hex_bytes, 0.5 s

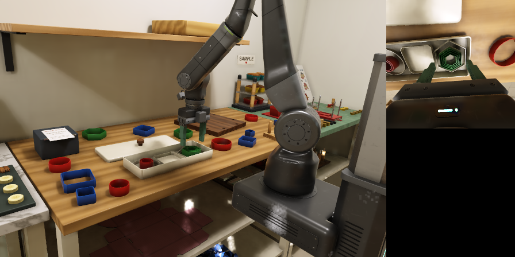R 20 347 965, 0 100 0, 75 0 66, 78. Base. Camera 1270, 2 30 95, 100 -6 0

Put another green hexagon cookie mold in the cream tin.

9A48F375180B80883636A800800800
